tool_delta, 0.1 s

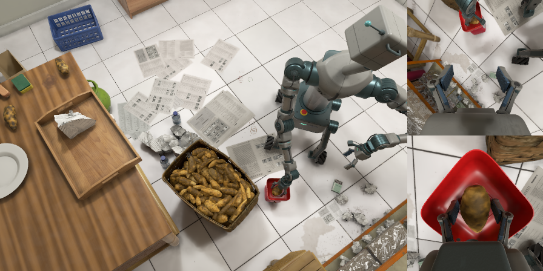R 476 1923 467, -23 95 -23, -70 1 71, 68. L 787 1550 545, -45 88 -17, 27 32 91, 88. Base. Camera 2075, -1 91 42, 100 1 0

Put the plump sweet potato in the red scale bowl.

R500499497500500500500 L500500500500500500500 B500500500
